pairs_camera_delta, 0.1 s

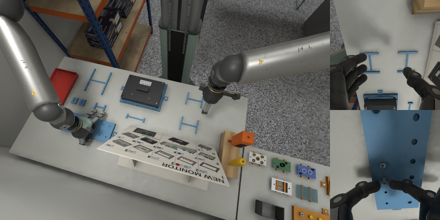R -349 110 780, 2 35 94, 26 -91 33, 14, tips 0 -17 129, 23 102 129, 0 15 130, -23 102 129. L 183 -32 711, 2 34 94, -37 88 -31, 69, tips 0 44 145, 23 -43 147, 0 -43 147, -23 -43 147. Base. Camera 789, -2 -35 -94

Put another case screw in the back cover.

R: position x=+0 y=+0 z=+0 grip=-3 thumb thumb_x=+0 thumb_y=+2 thumb_z=+0 index index_x=+0 index_y=+0 index_z=+0 middle middle_x=+0 middle_y=-2 middle_z=+0 ring ring_x=+0 ring_y=+0 ring_z=+0 | L: position x=+0 y=+0 z=+0 grip=+1 thumb thumb_x=+0 thumb_y=+0 thumb_z=+0 | base forward=+0 left=+0 turn_left=+0.0
